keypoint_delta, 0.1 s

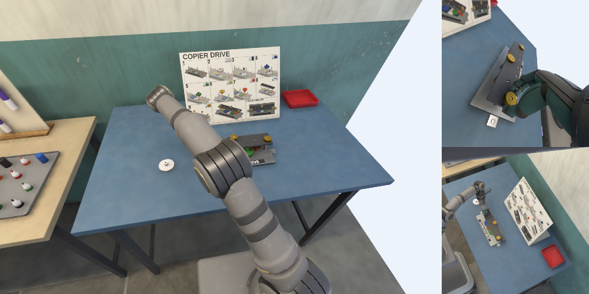R -63 498 480, 0 100 0, 100 0 -8, 32, tips 12 17 104, 20 62 105, 5 61 105. Base. Head -9 47. Camera 574, 0 73 69, 100 0 0

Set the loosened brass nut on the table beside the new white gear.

R500500499504499501495499503t500503500i500496500m500497500 B500500500
